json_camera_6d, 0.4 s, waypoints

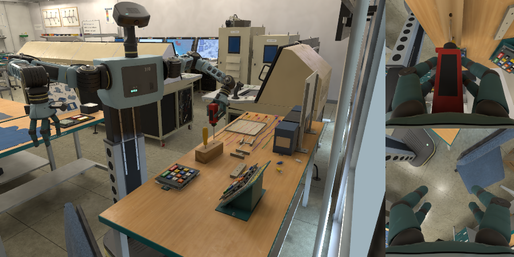R -527 33 959, 2 94 35, 7 34 -94, 78, tips 19 -47 131, 19 47 131, -19 47 131, -19 -47 131. L 120 -72 1517, -42 90 -13, 71 23 -67, 35, tips 19 25 130, 19 -27 131, -19 -26 131, -19 25 131. Base. Camera 703, -1 -94 -35
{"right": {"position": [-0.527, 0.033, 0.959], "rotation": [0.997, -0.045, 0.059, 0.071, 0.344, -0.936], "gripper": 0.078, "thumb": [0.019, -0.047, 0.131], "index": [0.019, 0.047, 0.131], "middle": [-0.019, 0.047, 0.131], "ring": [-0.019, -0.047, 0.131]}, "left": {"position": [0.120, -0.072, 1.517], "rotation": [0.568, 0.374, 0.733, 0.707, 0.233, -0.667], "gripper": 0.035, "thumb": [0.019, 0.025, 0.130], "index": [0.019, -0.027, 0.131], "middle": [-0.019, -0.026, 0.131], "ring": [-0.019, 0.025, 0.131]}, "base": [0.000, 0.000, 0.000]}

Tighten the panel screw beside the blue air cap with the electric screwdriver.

{"right": {"position": [-0.527, 0.033, 0.959], "rotation": [0.997, -0.045, 0.059, 0.071, 0.346, -0.936], "gripper": 0.078, "thumb": [0.019, -0.047, 0.131], "index": [0.019, 0.047, 0.131], "middle": [-0.019, 0.047, 0.131], "ring": [-0.019, -0.047, 0.131]}, "left": {"position": [0.122, -0.073, 1.515], "rotation": [0.571, 0.380, 0.728, 0.701, 0.237, -0.673], "gripper": 0.020, "thumb": [0.018, 0.000, 0.120], "index": [0.019, 0.013, 0.110], "middle": [-0.019, 0.012, 0.112], "ring": [-0.019, -0.014, 0.111]}, "base": [0.000, 0.000, 0.000]}
